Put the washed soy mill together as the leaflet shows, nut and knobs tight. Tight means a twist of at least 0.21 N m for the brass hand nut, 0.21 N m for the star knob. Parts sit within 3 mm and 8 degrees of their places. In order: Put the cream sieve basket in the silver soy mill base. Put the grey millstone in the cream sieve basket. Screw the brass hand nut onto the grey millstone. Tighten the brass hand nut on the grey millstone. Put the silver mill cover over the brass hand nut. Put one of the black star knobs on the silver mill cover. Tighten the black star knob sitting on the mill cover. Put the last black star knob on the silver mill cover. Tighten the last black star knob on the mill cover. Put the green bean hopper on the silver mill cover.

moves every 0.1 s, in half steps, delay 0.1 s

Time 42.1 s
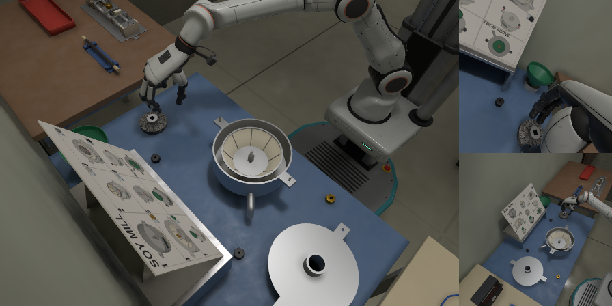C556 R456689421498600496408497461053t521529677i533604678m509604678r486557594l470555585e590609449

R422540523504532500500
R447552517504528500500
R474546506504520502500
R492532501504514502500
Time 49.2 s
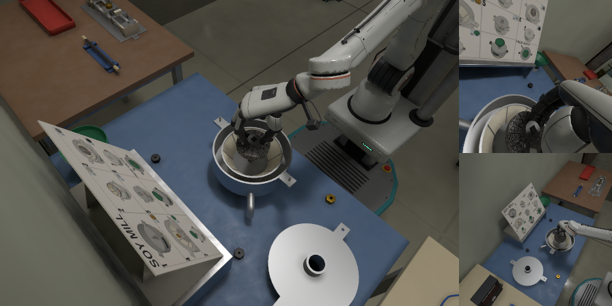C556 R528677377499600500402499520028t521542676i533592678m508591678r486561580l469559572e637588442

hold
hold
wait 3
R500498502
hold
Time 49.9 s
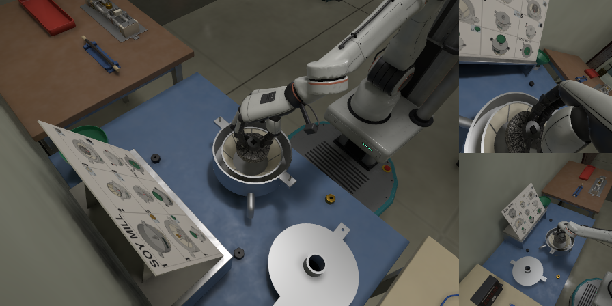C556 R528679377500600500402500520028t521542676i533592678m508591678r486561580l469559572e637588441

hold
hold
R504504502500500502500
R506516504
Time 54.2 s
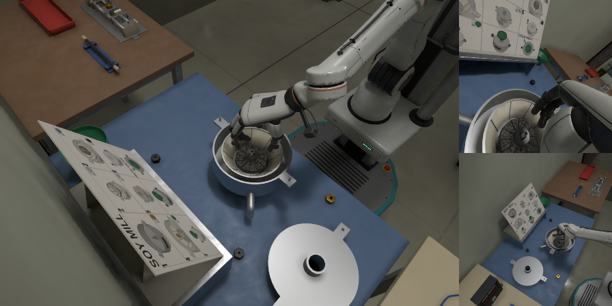C556 R529682377499600500402499520069t521511679i530623680m508580660r486557594l470555585e637588441

Rt501479497i494518497m500490460
Ri496507498m501499482
Rt500497499i498502499m501500492
hold
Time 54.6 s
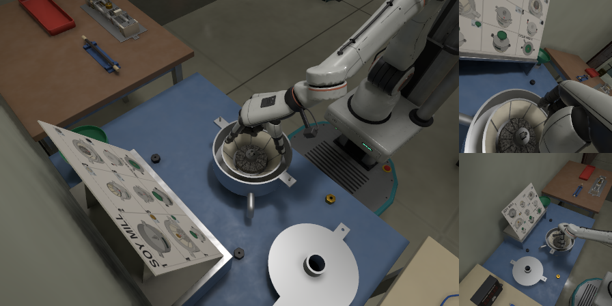C556 R529682377499600500402499520099t522484675i522647677m508563609r486557594l470555585e637588441

R502494502t500507501i500496501
R502478502500498500500t500513501i500490501
R510462497500494500500t500515501i500485501
R535458488500488500500t500513500i500486500
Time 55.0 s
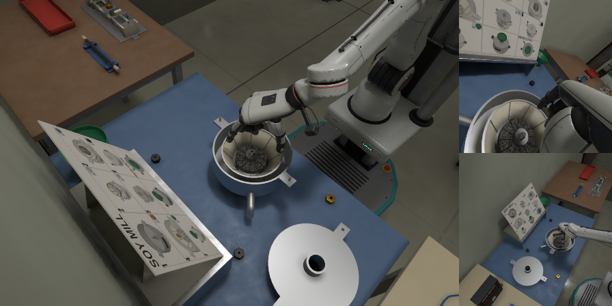C556 R529680377499600500402499519085t521495677i522640678m509562605r486557594l470555585e637588442

R562464478500486500500t500512500i499487500
R580480469500486500500t500513500i499486500
R588496466500486500500t500514500i500486500
R588502466500486498500t500512500i500487500
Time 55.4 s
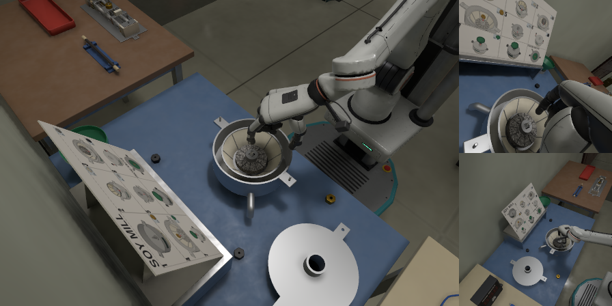C556 R545674371498600500400498508056t521513677i521619678m509562605r486557594l470555585e646587449

R588502466500486498500t500510500i500487500
R588502466500486496500t500509500i500488500
R590502466500486496500t500509500i500488500
R590500466498486496500t500509500i500495500
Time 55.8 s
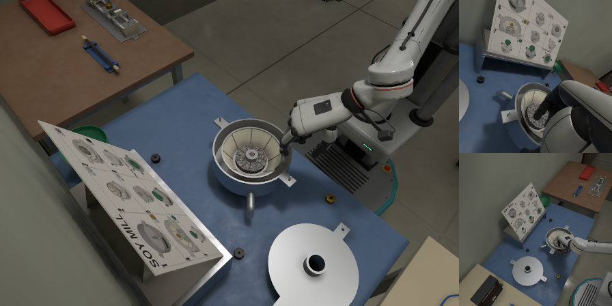C556 R564674363498600500400498497036t521525677i521604678m509562605r486557594l470555585e651587455

R590504466498486496500t500510500i500496500
R588512466500484498500t500500499
R582528467500484498500t501507498i501489498m500500498r500500498l500501498
R570546472500482496500t500502500i500498500m500500501r500500501l501500500
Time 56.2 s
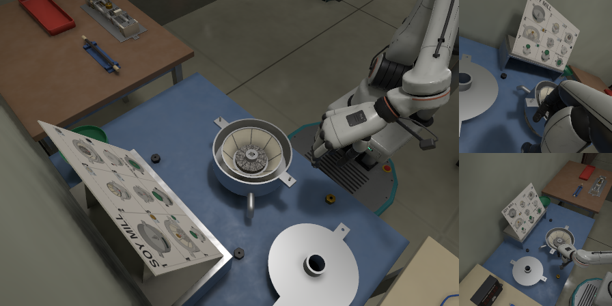C556 R581676357497600500401497488028t521531676i522601678m509562605r486557594l470555585e652587459

R558566478500482496500t500507500i500495499m500500499r500500499l500500499
R537582484498482496500t499496501i499504501m500500501r500500501l500500501
R521588491498484496500t500499500i500501500m500500501
R508582499498488498500t500507499i500493499m500500499r500500498l501500499
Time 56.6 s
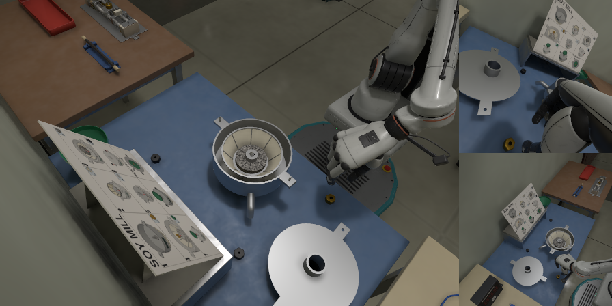C556 R593693352498600501404499474025t521533676i522598678m509562605r486557593l469556584e650587456

R502568502498490498500t500501500i500501500m500500501r500500501l501500500
R500546504498494498500t500505499i500495499m500500499r500500499l501500499
R500528504498496500500t500496501i499504501m500500502r500500502l500500501
R500512502498498500500m500500501r500500501
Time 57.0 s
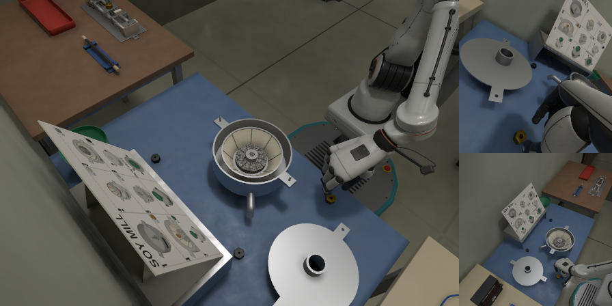C556 R593704352499600500405499469019t521538676i522595677m509562604r486557593l470556584e649587452

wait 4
R498500502
hold
R498500502
hold
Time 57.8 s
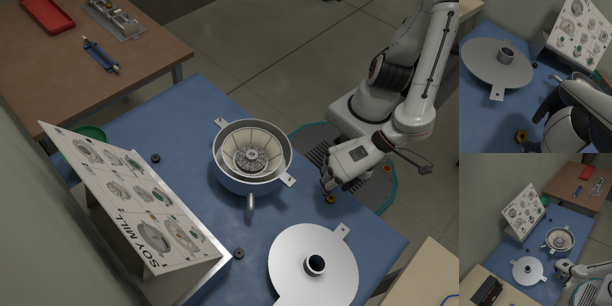C556 R593705352499600500405499468023t521535677i521598678m509562605r486557594l470556585e649587452

hold
R500516500
R498534500
R498546500
R500544502
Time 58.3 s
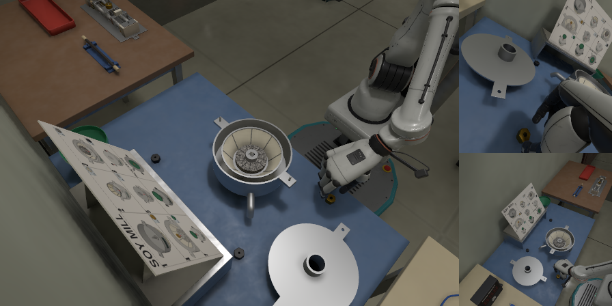C556 R592710352499600500405499468023t521535677i521598678m509562605r486557594l470556585e648587449

R500534502
R500524502
R500512502
hold
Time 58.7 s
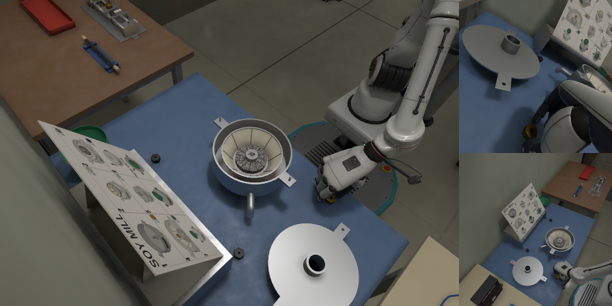C556 R592717352499600500405499468023t521535677i521598678m509562605r486557594l470556585e647587444

hold
Rt500503500i500497500
Rt500509500i500492500
Ri501491500
Rt500511498i501490498m500500498r500500498l500500499
